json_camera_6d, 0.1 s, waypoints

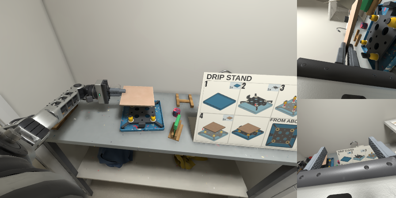R 344 -137 39, 6 -45 89, 100 4 -5, 110. L -123 -32 629, 100 2 6, -5 79 61, 7. Base. Head 33 38. Camera 501, 0 -79 -61
{"right": {"position": [0.344, -0.137, 0.039], "rotation": [0.008, -0.893, -0.450, 0.998, 0.036, -0.054], "gripper": 0.110}, "left": {"position": [-0.123, -0.032, 0.629], "rotation": [0.039, 0.613, -0.789, -0.052, 0.790, 0.611], "gripper": 0.007}, "base": [0.000, 0.000, 0.000], "head": [0.577, 0.661]}

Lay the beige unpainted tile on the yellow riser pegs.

{"right": {"position": [0.345, -0.137, 0.039], "rotation": [0.009, -0.893, -0.450, 0.998, 0.037, -0.053], "gripper": 0.110}, "left": {"position": [-0.111, -0.012, 0.644], "rotation": [0.039, 0.612, -0.790, -0.044, 0.791, 0.610], "gripper": 0.000}, "base": [-0.001, 0.000, 0.001], "head": [0.575, 0.659]}
